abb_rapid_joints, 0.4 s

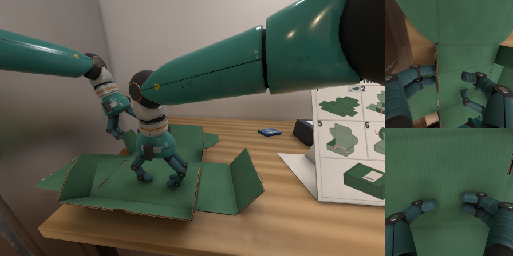R joints 89 0 -81 49 -98 77 -23, 460 132 2, 1 0 -100, 1 -100 0, 41, tips 0 -30 130, 12 29 131, -12 28 130. L joints 74 51 -66 51 -73 76 -80, 591 268 65, 1 -39 -92, -1 -92 39, 42, tips 0 30 129, 12 -30 131, -12 -30 131. Torso joints 481. Base. Head 8 23. Camera 198 12 272, 91 13 -39, 14 -99 0
T_ROB_R: MoveAbsJ [88.5,0.1,-81.3,49.0,-98.4,76.9,-23.3], vmax, fine, tool0;
T_ROB_R: g_MoveTo 41.1;
T_ROB_R: Set_thumb [0.0,-29.6,129.6];
T_ROB_R: Set_index [11.5,28.8,130.6];
T_ROB_R: Set_middle [-11.5,28.3,130.5];
T_ROB_L: MoveAbsJ [74.3,50.6,-65.7,51.0,-72.7,75.5,-80.2], vmax, fine, tool0;
T_ROB_L: g_MoveTo 42.5;
T_ROB_L: Set_thumb [0.0,29.9,129.3];
T_ROB_L: Set_index [11.5,-29.8,130.7];
T_ROB_L: Set_middle [-11.5,-29.5,130.7];
Set_torso [480.7];
Set_base [0.0,0.0,0.0];
Set_head [8.0,23.0];

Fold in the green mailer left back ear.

T_ROB_R: MoveAbsJ [87.4,-0.2,-81.7,48.3,-98.7,75.4,-24.1], vmax, fine, tool0;
T_ROB_R: g_MoveTo 50.8;
T_ROB_R: Set_thumb [0.0,-33.2,131.6];
T_ROB_R: Set_index [11.5,31.3,134.6];
T_ROB_R: Set_middle [-11.5,35.7,135.5];
T_ROB_L: MoveAbsJ [69.2,44.9,-58.5,43.8,-63.3,74.2,-89.0], vmax, fine, tool0;
T_ROB_L: g_MoveTo 41.3;
T_ROB_L: Set_thumb [0.0,29.9,129.7];
T_ROB_L: Set_index [11.5,-29.3,131.0];
T_ROB_L: Set_middle [-11.5,-29.1,130.5];
Set_torso [479.3];
Set_head [7.8,23.0];
